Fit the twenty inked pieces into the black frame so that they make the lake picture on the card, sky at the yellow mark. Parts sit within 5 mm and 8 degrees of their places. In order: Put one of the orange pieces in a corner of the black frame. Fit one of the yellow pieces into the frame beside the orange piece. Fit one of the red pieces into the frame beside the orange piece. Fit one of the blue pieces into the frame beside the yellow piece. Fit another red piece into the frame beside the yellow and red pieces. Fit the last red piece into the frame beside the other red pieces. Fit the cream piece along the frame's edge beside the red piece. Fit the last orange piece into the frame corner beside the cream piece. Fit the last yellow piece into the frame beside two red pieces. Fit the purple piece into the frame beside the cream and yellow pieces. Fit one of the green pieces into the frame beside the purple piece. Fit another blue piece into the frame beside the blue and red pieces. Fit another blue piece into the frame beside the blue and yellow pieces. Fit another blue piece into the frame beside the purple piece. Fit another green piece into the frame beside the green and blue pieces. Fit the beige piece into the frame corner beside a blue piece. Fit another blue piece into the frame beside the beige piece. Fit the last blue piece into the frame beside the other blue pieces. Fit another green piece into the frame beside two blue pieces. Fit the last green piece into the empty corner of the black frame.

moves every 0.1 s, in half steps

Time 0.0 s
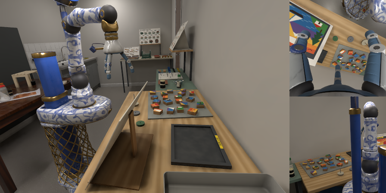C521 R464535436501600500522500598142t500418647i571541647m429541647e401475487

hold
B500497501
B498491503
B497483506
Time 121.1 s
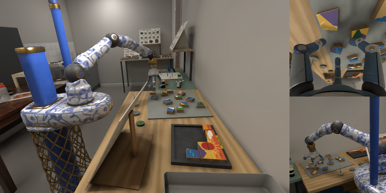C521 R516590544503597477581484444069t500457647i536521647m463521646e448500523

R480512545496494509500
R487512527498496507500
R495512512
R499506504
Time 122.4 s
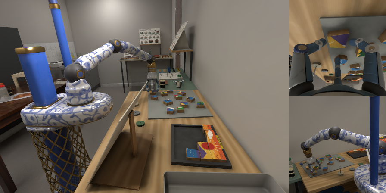C521 R513600552500597476584487447067t500459647i535521647m464521646e449509527

R500516500t500506500i496497500m509495500
Rt500506500i496497500m504498500
Rt500506500i496497500m504498500
Rt500502500i498499500m501500500
Rt500503499i495497499m505497499
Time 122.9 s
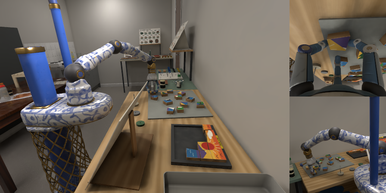C521 R513601552500597476584487447055t500465647i532519647m471517646e450510527

Rt500506498i491494497m508495498
hold
Rt500508498i491493497m506496498
Rt500508498i493492498m504498499
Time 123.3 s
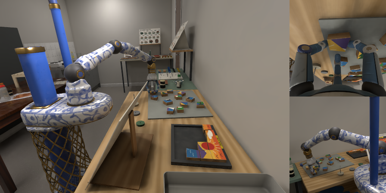C521 R513601552500597476584487447046t500466647i529519646m478512645e450510527

Ri494492498m502499499
R500490500t500507498i495492498m500500501
R499480498t500505499i496492499m498501501
R501470496i497493499m497502501
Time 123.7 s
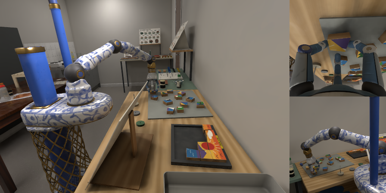C521 R513599551500597476584487447046t500466647i529519646m479512645e449508526

R504464491t500504499i498493499
R511468466501494502500t500504499i498494499m497502501
R517474437501488502500
R523480414500482500500i496494499m499500500
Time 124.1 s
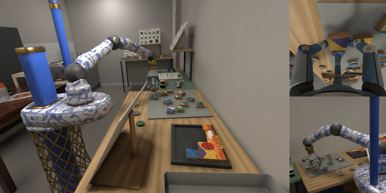C521 R515593544501597476586488451049t500466647i531518647m476514646e449501523

R529484400500476500500t500505498i494494498m501499499e503456466
R531486393501472502500t500506499i494493498m502499499e507458460
R532488389499472502500e513460452
R531490387498472501500i492492497m503499499
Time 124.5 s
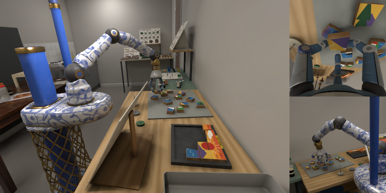C521 R522590520505597477594488469048t500466647i531518647m477513645e451491513

R534492388500472500500t500506498i493492497
R532492389500472500500i494493498m500499500
R531494387500472500500t500505499i496494499m498501501
R533496386500472500500t500505499
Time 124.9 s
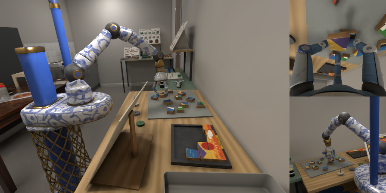C521 R530588495510597479599488491047t500466647i530518647m479512645e455485500

R534496388501472502500
R534496388501472502500
R531496387500472500500
R531498387500472500500
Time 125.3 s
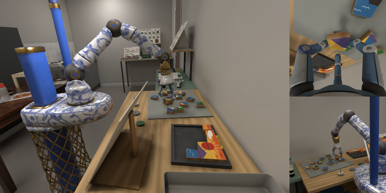C521 R537588469513597481599489512048t500466647i531518647m477513645e461483485

R534500388502472499500m499500500
R534500388502472499500t500504499
R533500386500472500500
R533500386500472500500
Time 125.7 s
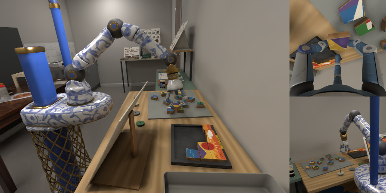C521 R545588444516597484594490533049t500466647i531518647m477513645e466486467

R533502386499472498500
R533504386501472498500
R534504388502472499500
R533506390500472500500
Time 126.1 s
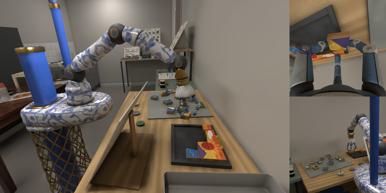C521 R552589419518598489584490553049t500466647i531518647m476513645e471494449

R529508393499472498500t500505499m501500500
R527510407499472498500
R525510420499472498500
R519512438499476498500
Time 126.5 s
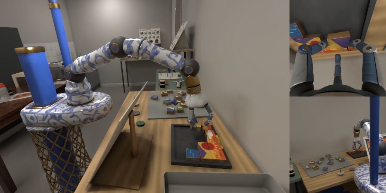C521 R558591398520598493570491570048t500466647i531518647m477513645e474510433

R513512452499482498500
R508510471499490498500m499500500
R504510484499496498500t500504499
R503506495499498498500i496495499
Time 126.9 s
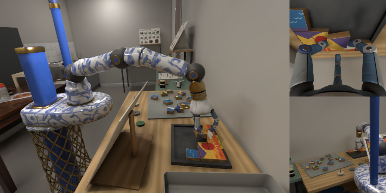C521 R560593390521598495563491577049t500466647i531518647m477513645e475519428

hold
hold
hold
R500508500501504496500
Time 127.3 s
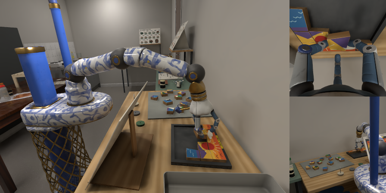C521 R561594390522597494563490577049t500466647i531518647m476513645e475519428

R500516500502506491500
R498518501
R498516501
R503510497
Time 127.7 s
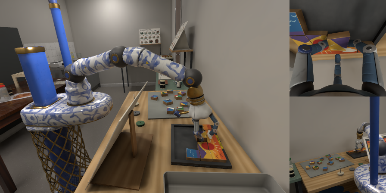C521 R561598390525597495565487575049t500466647i531518647m476513645e474517428

R505506494498500499500
R502508501484500496500
R499510511469500494500
R498508513470500496500
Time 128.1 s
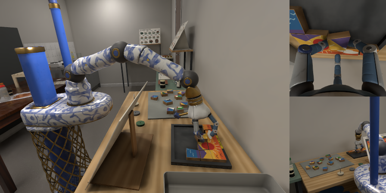C521 R561599391528594481564497576049t500466647i531518647m476513645e474513432

R498508509480500497500
R500504500489500499500t500501500i499498500
R501502498t500499500i501500500
Rt500498500i501501500m499501500
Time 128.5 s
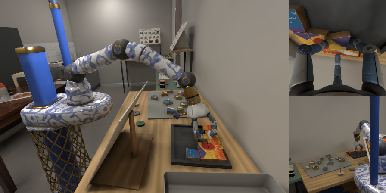C521 R561600391529592474565501576050t500465647i532519647m476513645e475510437

Rt500497500i501501500m498501500
Rt500497500i502501500m497502500
Rt500493500i505502499m493504500
Rt500491500m490506501
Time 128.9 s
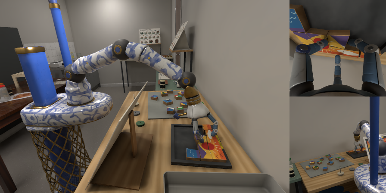C521 R561600390529592474565502576059t500461647i535521647m472516645e475510437

Rt500492500i502501499m491505501
Rt500495500
R500494500
R500486500m499501500
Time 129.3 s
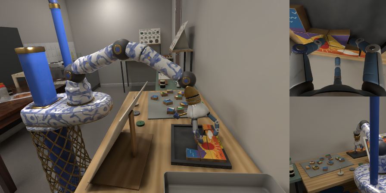C521 R561599390529592474565501576070t500455647i537521646m465520646e475510437

R500474506t500502500e497486511
R501468516500502500500t500501500i499499500e497480520
R505472538501514502500t500505499i494496499m505497499e505486538
R505478559499526504500t500501500i499499500m500500501e515494558
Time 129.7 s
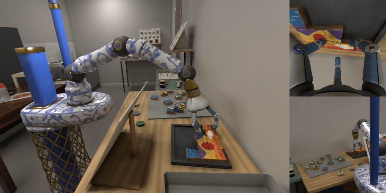C521 R562593396526593472570502571064t500458646i534519646m466519646e475507442

R507482581498542507500t500501500i502501500m498501500e523510572
R508486591497556511500
R510488599500562513500m498501500
R503490603500566513500
